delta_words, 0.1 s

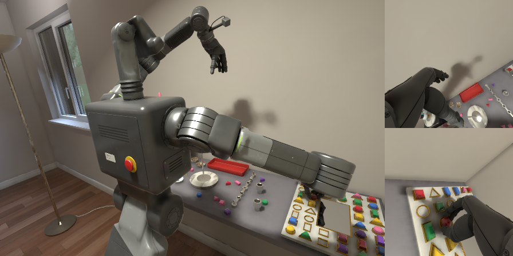R 480 575 730, 0 100 0, 99 0 11, 18, tips 15 30 124, 24 62 126, 6 63 125, -10 43 56, -22 41 51. L 116 17 900, 0 100 0, -58 0 -81, 96, tips 15 12 123, 21 -106 124, 4 -106 125, -13 -107 122, -28 -104 102. Base. Camera 608, -3 29 96, 100 9 0

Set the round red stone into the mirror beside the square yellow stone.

R right 1 down 1 tipaway 0 close 14t500501500i499499500m500500500r500500500l500500500 L right 0 tipaway 0 B500500500
